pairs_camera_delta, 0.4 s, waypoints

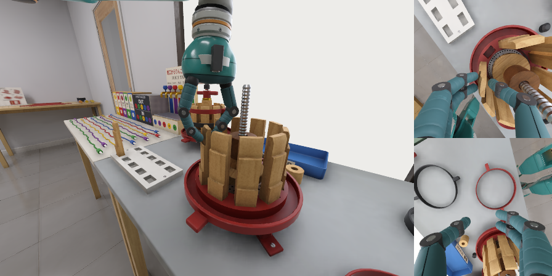R 254 7 98, 0 94 34, -88 16 -45, 44, tips 0 -31 145, 12 30 146, -12 30 147. L 0 -12 262, -5 94 33, 97 -4 25, 17, tips 0 17 145, 12 -17 147, -12 -17 146. Base. Head 27 20. Camera 254, 0 -94 -34

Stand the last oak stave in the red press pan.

R: position x=+0 y=+0 z=+0 grip=+1 thumb thumb_x=+0 thumb_y=-1 thumb_z=+0 index index_x=+0 index_y=+1 index_z=+0 middle middle_x=+0 middle_y=+0 middle_z=+0 | L: position x=-6 y=-26 z=-5 rotation rx=+0.0 ry=-0.5 rz=-0.2 grip=+6 thumb thumb_x=+0 thumb_y=+3 thumb_z=+1 index index_x=+0 index_y=-3 index_z=+0 middle middle_x=+0 middle_y=-3 middle_z=+1 | base forward=+0 left=+0 turn_left=+0.0
